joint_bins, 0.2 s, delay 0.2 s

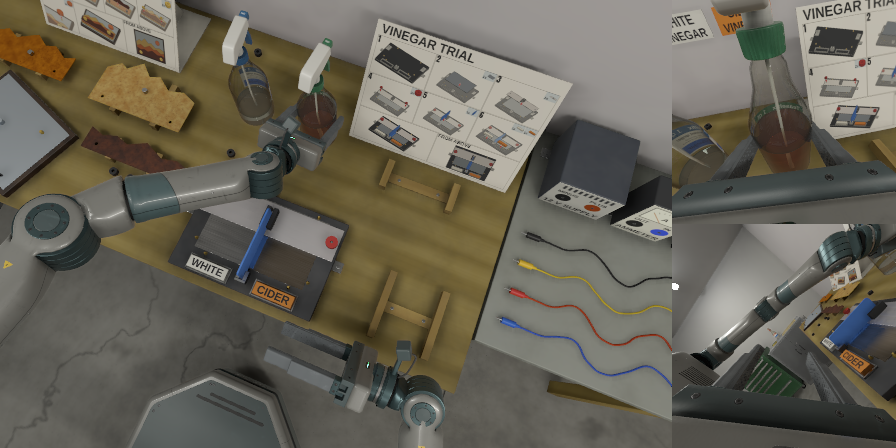R joints 11 40 -7 113 -53 70 -6, 475 -164 184, 0 100 1, 51 1 -86, 84. L joints 79 1 -99 50 -153 46 79, 954 -30 92, 86 -5 -51, -6 -100 0, 86. Torso joints 756. Base. Camera 498 -257 974, 26 11 -96, 38 -93 0

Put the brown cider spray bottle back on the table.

128 128 128 128 128 128 128 167 126 127 128 125 127 126 128 150 128 128 128 128
